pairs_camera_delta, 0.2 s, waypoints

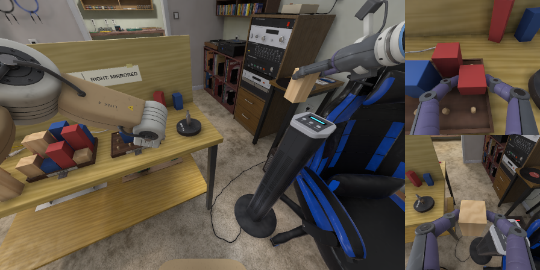R 278 -159 375, -18 -11 98, 98 -14 16, 37, tips 0 -27 146, 0 27 146. L -229 -25 609, -34 -10 93, 91 -28 30, 36, tips 0 26 145, 0 -26 146. Base. Head 0 41. Camera 423, 0 -75 -66

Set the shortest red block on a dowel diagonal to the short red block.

R: position x=+0 y=-1 z=+0 rotation rx=+0.0 ry=+0.0 rz=+0.0 grip=-15 thumb thumb_x=+0 thumb_y=+8 thumb_z=-2 index index_x=+0 index_y=-13 index_z=-3 | L: position x=+0 y=+1 z=+2 rotation rx=-0.7 ry=+0.2 rz=-0.1 grip=-14 thumb thumb_x=+0 thumb_y=-2 thumb_z=+0 index index_x=+0 index_y=+4 index_z=-1
